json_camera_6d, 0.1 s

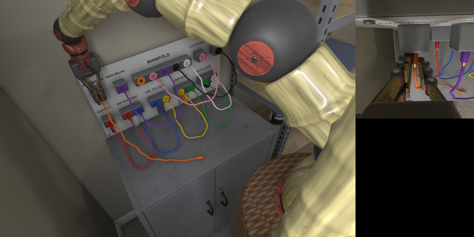R -318 -86 849, 9 69 72, 86 -42 30, 12. Base. Camera 781, -11 -72 -68
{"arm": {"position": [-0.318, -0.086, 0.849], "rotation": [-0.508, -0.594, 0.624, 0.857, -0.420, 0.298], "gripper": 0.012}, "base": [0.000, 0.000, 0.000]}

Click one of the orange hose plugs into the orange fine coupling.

{"arm": {"position": [-0.317, -0.086, 0.849], "rotation": [-0.508, -0.593, 0.625, 0.857, -0.421, 0.297], "gripper": 0.023}, "base": [0.000, 0.000, 0.001]}
